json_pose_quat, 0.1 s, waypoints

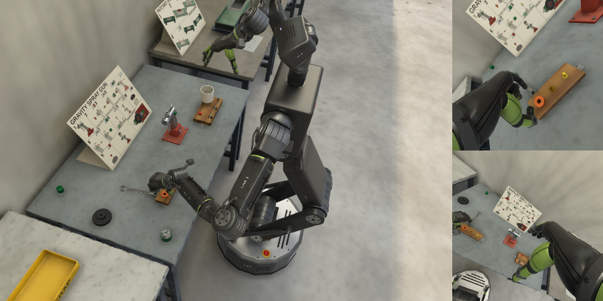R 294 35 1298, 0 0 -100, 100 0 0, 96, tips 15 -12 123, 21 106 124, 4 106 125, -13 107 122, -28 104 102. L 432 326 830, 1 0 -100, -97 26 -1, 30, tips 17 -19 107, 15 -84 120, 6 -44 74, -10 -40 66, -22 -39 60. Base. Camera -1 1000 2042, 16 -62 -77, -95 -31 6
{"right": {"position": [0.294, 0.035, 1.298], "rotation": [0.000, -0.707, -0.707, 0.001], "gripper": 0.096, "thumb": [0.015, -0.012, 0.123], "index": [0.021, 0.106, 0.124], "middle": [0.004, 0.106, 0.125], "ring": [-0.013, 0.107, 0.122], "little": [-0.028, 0.104, 0.102]}, "left": {"position": [0.432, 0.326, 0.830], "rotation": [0.004, -0.610, 0.793, 0.000], "gripper": 0.030, "thumb": [0.017, -0.019, 0.107], "index": [0.015, -0.084, 0.120], "middle": [0.006, -0.044, 0.074], "ring": [-0.010, -0.040, 0.066], "little": [-0.022, -0.039, 0.060]}, "base": [0.000, 0.000, 0.000]}

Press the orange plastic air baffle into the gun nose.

{"right": {"position": [0.294, 0.036, 1.299], "rotation": [0.000, -0.707, -0.707, 0.000]}, "left": {"position": [0.433, 0.325, 0.819], "rotation": [0.005, -0.610, 0.792, -0.001], "gripper": 0.020, "thumb": [0.017, -0.027, 0.105], "index": [0.016, -0.073, 0.113], "ring": [-0.010, -0.040, 0.065], "little": [-0.021, -0.039, 0.059]}}
